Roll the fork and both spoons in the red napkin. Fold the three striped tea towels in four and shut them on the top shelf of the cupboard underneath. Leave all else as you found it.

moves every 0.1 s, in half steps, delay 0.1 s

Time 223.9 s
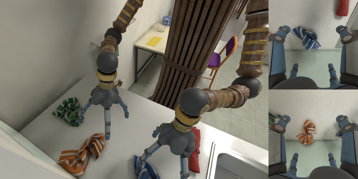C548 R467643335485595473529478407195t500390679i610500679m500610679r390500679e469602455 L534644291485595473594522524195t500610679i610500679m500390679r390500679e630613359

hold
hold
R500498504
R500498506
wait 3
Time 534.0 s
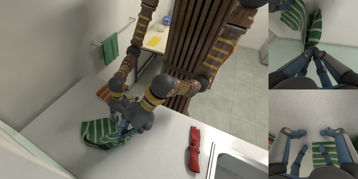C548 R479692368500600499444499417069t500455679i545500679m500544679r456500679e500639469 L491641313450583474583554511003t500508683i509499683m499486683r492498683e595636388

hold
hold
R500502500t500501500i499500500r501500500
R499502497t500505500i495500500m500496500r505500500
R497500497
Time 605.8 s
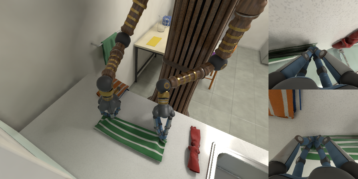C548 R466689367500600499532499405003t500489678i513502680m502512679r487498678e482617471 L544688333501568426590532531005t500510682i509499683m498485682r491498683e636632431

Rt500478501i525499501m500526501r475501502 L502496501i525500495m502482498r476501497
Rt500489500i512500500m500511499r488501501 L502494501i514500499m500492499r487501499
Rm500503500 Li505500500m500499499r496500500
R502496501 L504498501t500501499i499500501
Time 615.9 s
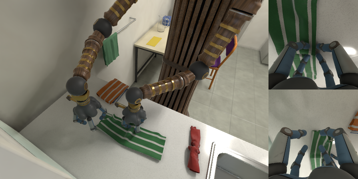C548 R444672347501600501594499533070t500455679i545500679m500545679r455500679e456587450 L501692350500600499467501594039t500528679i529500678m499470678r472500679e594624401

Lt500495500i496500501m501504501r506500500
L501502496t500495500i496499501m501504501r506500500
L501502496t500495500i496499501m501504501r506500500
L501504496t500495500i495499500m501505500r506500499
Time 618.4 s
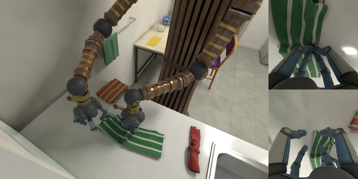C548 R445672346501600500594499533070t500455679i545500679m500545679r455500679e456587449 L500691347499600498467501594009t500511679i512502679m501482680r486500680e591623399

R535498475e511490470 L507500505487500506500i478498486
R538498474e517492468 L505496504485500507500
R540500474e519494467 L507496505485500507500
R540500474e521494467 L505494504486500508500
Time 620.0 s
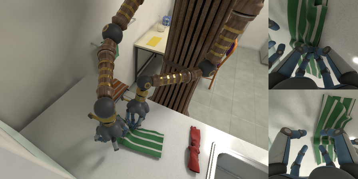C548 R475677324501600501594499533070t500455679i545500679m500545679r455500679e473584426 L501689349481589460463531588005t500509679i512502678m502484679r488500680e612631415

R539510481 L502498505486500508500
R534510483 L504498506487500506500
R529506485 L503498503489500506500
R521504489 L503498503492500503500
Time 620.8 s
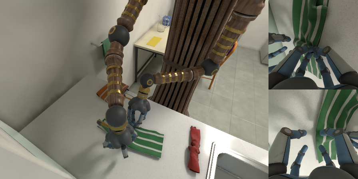C548 R486680317501600501594499533070t500455679i545500679m500545679r455500679e482583418 L501688349475581447461541582005t500509679i512502678m501485679r488500680e618632419

hold
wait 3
R499498504 L499500502
hold
hold
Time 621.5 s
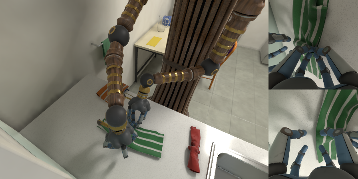C548 R486680318501600501594499534070t500455679i545500679m500545679r455500679e482583418 L501688349475581447461542582005t500509679i512502678m501485679r488500680e619632419

hold
R503502503
R502508505
R502516505
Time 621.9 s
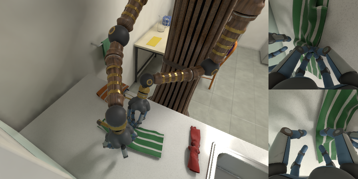C548 R486681318501600501594499534070t500455679i545500679m500545679r455500679e482583419 L501688349475581447461542582005t500509679i512502678m501485679r488500680e618632419

R503522508
R503522508
R503522508
R502522505
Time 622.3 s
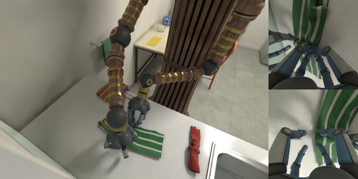C548 R486685319501600501594499533070t500455679i545500679m500545679r455500679e484584418 L501688349475581447461542582005t500509679i512502678m501485679r488500680e618632419

R502522505
R501518503
R501516503
R501510503
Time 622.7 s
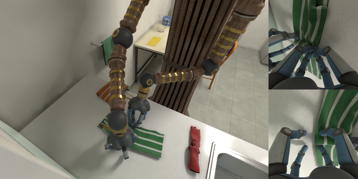C548 R486691319501600501594499534070t500455679i545500679m500545679r455500679e487585417 L501688349475581447461542582005t500509679i512502678m501485679r488500680e618632419

R503506503
hold
hold
hold
hold
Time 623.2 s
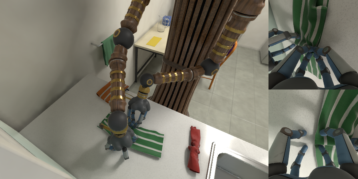C548 R486692319501600501594499534069t500455679i545500679m500544679r455500679e488585417 L501688349475581447461542582005t500509679i512502678m501485679r488500679e618632419

hold
R500500504t500505500i495500500m500496500r505500500
R502500507e498496499
R503500508t500505500m500495500e496496500
Rt500505500i495500500m500496500r505500500e503498499
R502500505t500505500i495501500m500496500r505500500
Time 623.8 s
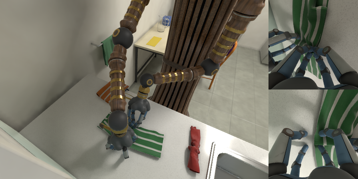C548 R487692320501600501594499534062t500459679i541500679m500541678r459500679e487585417 L501688349475581447461542582005t500509679i512502678m501485679r488500680e618632419

R503500508t500505500m500496500
R503500508t500505500i495500500m500496501r505500500
R503500508t500505500i495500500m500496501r505500500
Rt500505500m500496500r505500500
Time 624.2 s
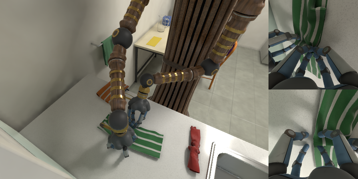C548 R487692320501600501594499533051t500466679i535500679m500536678r464500679e486586418 L501688349475581447461542582005t500509679i512502678m501485679r488500680e618632419

R503500508t500505500i495500500m501495500r505500500
R503500508t500505500i495500500m501495500r505500500
R503500508t500505500i495500500m501496500r505500500
Rt500505500i495500500m500496500r505500500
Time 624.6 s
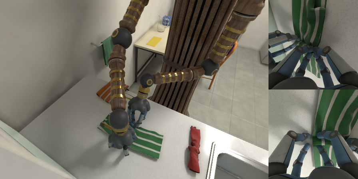C548 R487692321501600501594499533039t500472679i530500679m500531679r470500679e485587419 L501688349475581447461542582005t500509679i512502678m501485679r488500680e618632419

R503500508t500505500i495500500m500496500r505500500
Rt500505500i495501500m500496500r505500500
R503500508t500505500i495501500m501496500r505500500
Rt500505500i495501500m501495500r505500500
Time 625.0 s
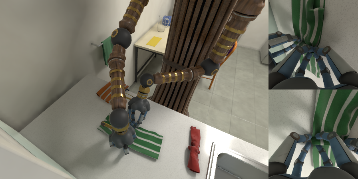C548 R488692322501600501594499534029t500478679i525499679m499527679r476500679e485587420 L501688349475581447461542582005t500509679i512502678m501485679r488500679e618632419

R503500508t500505500i494500500r506500500
Rt500506500i494500500m501495500r506500500
R504500506t500506499i494500499m501495500r506500499
R502500505t500507499i494500499m501495500r506500499
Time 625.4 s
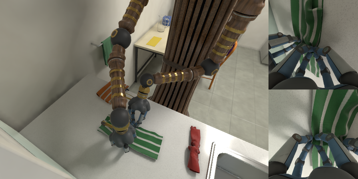C548 R488692323501600501594499534020t500483680i520500680m499523679r481500679e484588421 L501688349475581447461542582005t500509679i512502678m501485679r488500680e618632419

R502500507t500507499i493500499m501494500r506500500
R502500507t500506499i493500499m501494499
R503500508t500506499i495500499m501496499r507500499
R503502508t500503498i498500498m501498498
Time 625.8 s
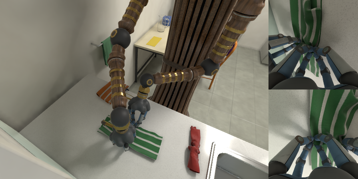C548 R488692323501600501594499533012t500488680i517500681m499520680r485500681e483588422 L501688349475581447461542582005t500509679i512502678m501485679r488500680e618632419

R504502506t500506496i491500495m501492496r509500495
Rt500508496i489499495m501489495r511500494
hold
hold
hold
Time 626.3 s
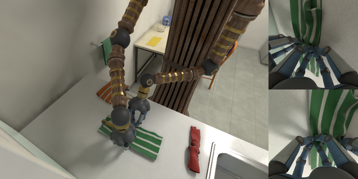C548 R489692324501600501594499533010t500489680i516501681m499519680r486500681e483589423 L501688349475581447461542582005t500509679i512502678m501485679r488500680e618632419

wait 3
R503492503498500499500t500511494i484499491m501484492r516500491 L501490503
R503482503497500501500t500516490i477499486m501477487r523500486 L501480503497500501500
R501468503t500518489i473499483m501475485r526500483 L503468503
R501456503497500501500 L503462503497500501500
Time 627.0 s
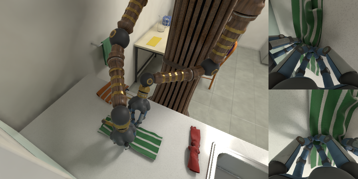C548 R489690324500600500594500534007t500491680i516501680m500518680r488500680e482589424 L501686349474580446461542582005t500509679i512502678m501485679r488500680e619632419

R501452503 L503458503
R501454503m500475485e482484502 L502460505
R502454501499500502500 L501460503
R500454500 L501458503497498501500
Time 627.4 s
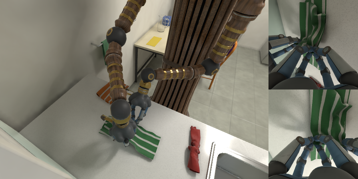C548 R489681324500600498594501534006t500492679i515501680m500518679r490501679e477588427 L501678350474580446461543581005t500509679i512502678m501485679r488500679e619632420

R502454501 L501458503
R502454501500500500500 L501458503497500501500
R499454502498502499500 L503460503497504501500
R498454506497504501500 L505460504497506501500
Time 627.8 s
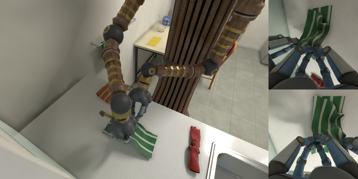C548 R489671324499600498594502533006t500492679i515501680m500518680r490501679e474586428 L501669350473579444460543581005t500509679i512502678m501485679r488500679e618632419

R497454507497504501500 L505458504496508500500
R496456509497506501500 L505458504496508500500
R496456509497508501500 L505460504497508501500
R498456510496510500500 L505460504497508501500
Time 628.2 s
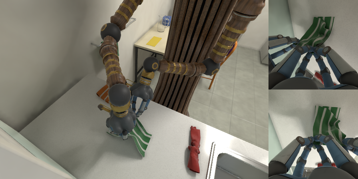C548 R488661325498600495595503530006t500492679i515501680m500517680r490501679e470585431 L502660351470577444464545582005t500509679i512502678m501485679r488500679e620632420

R496454509496510499500e483488506 L505460504496506500500
R496454509498508499500 L503460503496506500500
R495454509497508501500 L503458503496508500500
R498458510497508501500 L505458504496508500500
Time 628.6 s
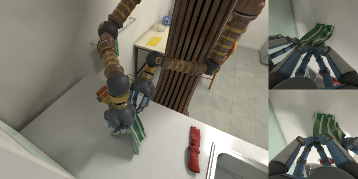C548 R486651326497600492597504523006t500492679i515501680m500517679r490501679e466584434 L502651351466576444469547583005t500509679i512502678m501485679r488500679e620632420

R498456510497508501500 L505458504497508501500
R496456509497508501500 L505460504497506501500
R497460507497506501500 L504464501496506500500
R500468506498506499500 L503470503496506499500
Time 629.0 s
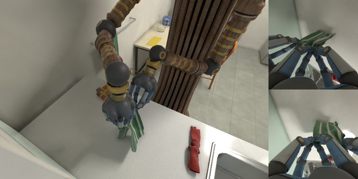C548 R485642328496599490598506517006t500492679i515501680m500517679r490501679e463583436 L503642352462574444473549583005t500509679i512502678m501485679r488500679e620632420

R500476506498504499500 L503478503498504499500
R500484504 L503484503
R501490503500502500500
hold
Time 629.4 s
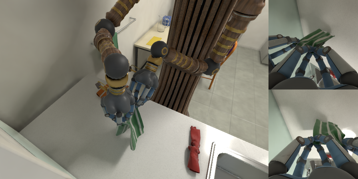C548 R485637329496599489599506514006t500492679i515501680m500517679r490501679e462582437 L503637352461573444476550583005t500509678i512502678m501485679r488500679e620632420

R502498501
L502498501
hold
hold
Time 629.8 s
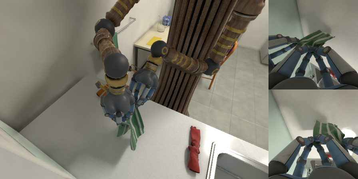C548 R485636329496599489599505513006t500492679i515501680m500517679r490501679e462582437 L503637352461573444476550583005t500509678i512502678m501485679r488500679e620632420

hold
hold
hold
hold
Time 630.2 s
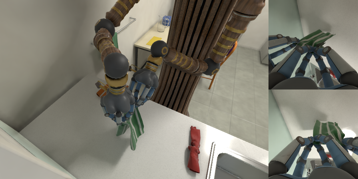C548 R485636329496599489599505513006t500492679i515501680m500517679r490501679e462582437 L503637352461573444476550583005t500509678i512502678m501485679r488500679e620632420

hold
hold
hold
hold
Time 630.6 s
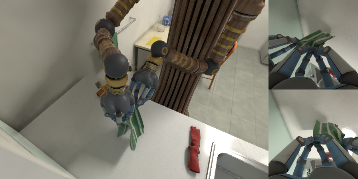C548 R485636329496599489599505513006t500492679i515501680m500517679r490501679e462582437 L503637352461573444476550583005t500509678i512502678m501485679r488500679e620632420

hold
hold
hold
hold
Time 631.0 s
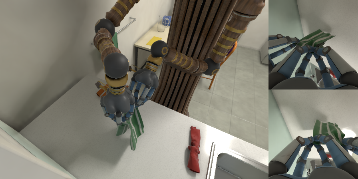C548 R485636329496599489599505513006t500492679i515501680m500517679r490501679e462582437 L503637352461573444476550583005t500509678i512502678m501485679r488500679e620632420

hold
hold
R496494509498504499500 L499496504498506499500
R487490518497510497500 L495492507497510497500
R479488528496518494500 L492488510495516496500
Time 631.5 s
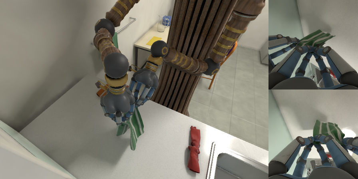C548 R484636329496599488599505512006t500492679i515501680m500517679r490501679e461583437 L503637352460573445478551583005t500509678i512502678m501485679r488500679e620632420

R474486535494522493500 L489484513496520494500
R471484538494522493500 L489484513496520494500
R471484538495522492500 L487484512494520493500
R471484536495524492500e487516540 L487484512494522493500
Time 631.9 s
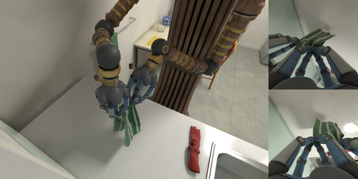C548 R478633336499599485600501497006t500492679i514501680m500517679r490501679e459587446 L500634355456573448491554584005t500509678i512502678m501485679r488500679e619632419

R471484536497524492500 L487484512494522493500
R473484537497522492500 L487484512496522494500
R473484537494522493500 L489484513496520494500
R473482537494524493500 L489484511494520493500
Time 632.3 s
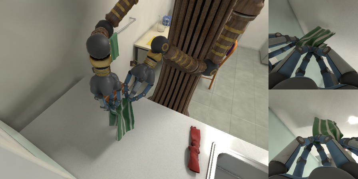C548 R472630343502598481598494480006t500492679i514501680m500517679r490501679e457592456 L496631357452574452508558581004t500509678i512501679m501485679r488501679e616632418

R473482537495524492500 L489484511494522493500
R471484536495522492500 L489484511496522494500
R471484536496522494500 L488484510496520494500r524499485
R471484536496524494500 L487484512494520493500
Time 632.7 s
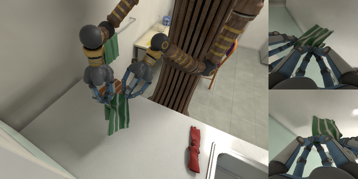C548 R465626351504597475592487463006t500492679i514501680m500517679r490501679e458597465 L493628360448574457523560577004t500509678i512501679m501485679r488501679e614631417

R473486537495522492500 L489484511495522492500
R473488537495522492500 L489484511497522492500
R472490539494522493500 L489484511496520494500
R473496543494520493500i479500486 L484490515494520493500
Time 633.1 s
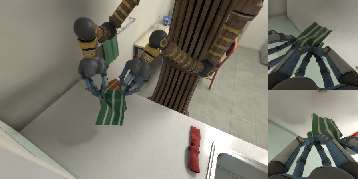C548 R458623359505595470583480449005t500493679i511500678m500517679r490501679e460602473 L489625362446576463539561569004t500508678i512501679m501485679r488501679e609631414

R474500546494518493500 L478494519492520493500
R472502545495516492500e516520542 L474498522493520491500
R472502545493516491500e519520541 L472500523493518491500
R472504545492518493500e524522539 L470502523493518491500
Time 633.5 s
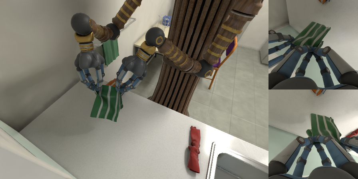C548 R452623368506593465574472439005t500492679i511500678m500517679r490501679e464607483 L484624366446577467552562559004t500508678i512501679m501485679r488501679e605629412

R474504546494518493500 L469504525491520490500
R477502545495518492500 L469500525491520490500
R477502545493518491500 L469502525493520491500
R477504545493516491500 L469502525492520493500
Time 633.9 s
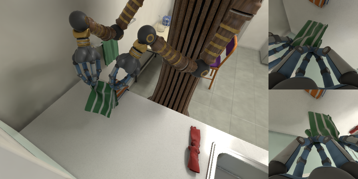C548 R445624378507591459563464431005t500492679i511500678m500517679r490501679e470613491 L476625371447579470565561546004t500508678i512501679m501485679r488501679e598627410

R475502544494516493500 L469502525492518493500
R477502545494518493500 L470500523493518491500
R476502546493518491500 L470500523493520491500
R474504546493518491500 L469500525493520491500
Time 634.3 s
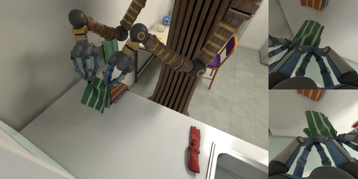C548 R439625387507588453551456426005t500492679i511500678m500517679r490501679e478618497 L469626377449581473575558533004t500508678i512501679m501485679r488501679e592625408

R475502544495516492500 L469502525493518491500
R479502539496514494500 L472502522492516493500
R483502532496512494500 L478500517493514495500
R489500524497510497500 L487500512497512497500
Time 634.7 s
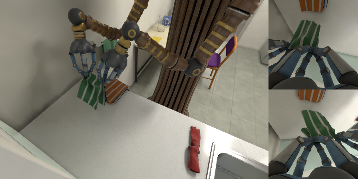C548 R433626396506585447539449423005t500492679i511500678m500517679r490501679e485621501 L461626382451583475582554519004t500508678i512501679m501485679r488501679e585622406

R494498517499508497500 L493498506499508497500
L499498502
R501498503
hold
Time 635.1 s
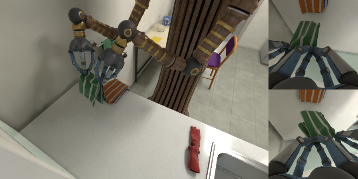C548 R431626400505584446533447422005t500492679i511500678m500517679r490501679e488623502 L458626384451584477584552513004t500508678i512501679m501485679r488501679e583621405

hold
hold
hold
hold
